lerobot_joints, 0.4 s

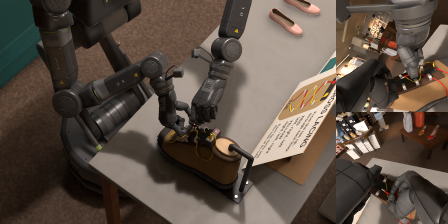R joints 26 17 -38 118 -8 -97 126, 502 -108 160, 61 46 -64, 38 -88 -28, 0, tips 18 38 107, 19 52 108, 6 45 63, -10 42 56, -22 42 51. L joints 112 9 -134 87 61 3 27, 537 -93 208, 42 -20 -89, -5 97 -24, 5, tips 18 -32 107, 18 -62 107, 7 -44 74, -10 -40 66, -21 -39 59. Torso joints 327. Base. Camera 1059 -810 1591, -38 40 -84, 69 72 3
{"right_j1.pos": 26.4, "right_j2.pos": 16.8, "right_j3.pos": -38.0, "right_j4.pos": 118.2, "right_j5.pos": -7.9, "right_j6.pos": -97.3, "right_j7.pos": 126.4, "right_grip.pos": 0, "right_thumb_x.pos": 17.8, "right_thumb_y.pos": 38.0, "right_thumb_z.pos": 106.7, "right_index_x.pos": 19.4, "right_index_y.pos": 52.4, "right_index_z.pos": 108.3, "right_middle_x.pos": 6.2, "right_middle_y.pos": 45.0, "right_middle_z.pos": 62.5, "right_ring_x.pos": -10.1, "right_ring_y.pos": 42.0, "right_ring_z.pos": 56.2, "right_little_x.pos": -21.7, "right_little_y.pos": 41.5, "right_little_z.pos": 51.1, "left_j1.pos": 112.4, "left_j2.pos": 8.7, "left_j3.pos": -133.9, "left_j4.pos": 87.3, "left_j5.pos": 61.5, "left_j6.pos": 3.1, "left_j7.pos": 26.5, "left_grip.pos": 6, "left_thumb_x.pos": 17.9, "left_thumb_y.pos": -32.5, "left_thumb_z.pos": 106.5, "left_index_x.pos": 17.9, "left_index_y.pos": -62.0, "left_index_z.pos": 107.5, "left_middle_x.pos": 6.6, "left_middle_y.pos": -43.9, "left_middle_z.pos": 73.9, "left_ring_x.pos": -9.7, "left_ring_y.pos": -39.8, "left_ring_z.pos": 65.5, "left_little_x.pos": -21.4, "left_little_y.pos": -38.8, "left_little_z.pos": 59.2, "t1.pos": 326.6, "forward.pos": 0.0, "left.pos": 0.0, "turn_left.pos": 0.0}

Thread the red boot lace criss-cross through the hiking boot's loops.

{"right_j1.pos": 32.0, "right_j2.pos": 15.6, "right_j3.pos": -39.0, "right_j4.pos": 114.9, "right_j5.pos": -1.2, "right_j6.pos": -105.9, "right_j7.pos": 117.6, "right_grip.pos": 0, "right_thumb_x.pos": 18.8, "right_thumb_y.pos": 50.8, "right_thumb_z.pos": 99.5, "right_index_x.pos": 21.3, "right_index_y.pos": 40.8, "right_index_z.pos": 100.6, "right_middle_x.pos": 6.2, "right_middle_y.pos": 45.0, "right_middle_z.pos": 62.4, "right_ring_x.pos": -10.6, "right_ring_y.pos": 41.5, "right_ring_z.pos": 56.7, "right_little_x.pos": -20.9, "right_little_y.pos": 40.7, "right_little_z.pos": 51.8, "left_j1.pos": 113.8, "left_j2.pos": 10.2, "left_j3.pos": -140.4, "left_j4.pos": 83.6, "left_j5.pos": 54.3, "left_j6.pos": 18.8, "left_j7.pos": 40.9, "left_grip.pos": 6, "left_thumb_x.pos": 17.9, "left_thumb_y.pos": -31.9, "left_thumb_z.pos": 106.3, "left_index_x.pos": 18.1, "left_index_y.pos": -62.0, "left_index_z.pos": 107.9, "left_middle_x.pos": 6.6, "left_middle_y.pos": -43.7, "left_middle_z.pos": 73.5, "left_ring_x.pos": -9.7, "left_ring_y.pos": -39.9, "left_ring_z.pos": 66.0, "left_little_x.pos": -21.3, "left_little_y.pos": -39.5, "left_little_z.pos": 59.1, "t1.pos": 326.8, "forward.pos": 0.1, "left.pos": 0.1, "turn_left.pos": 0.0}
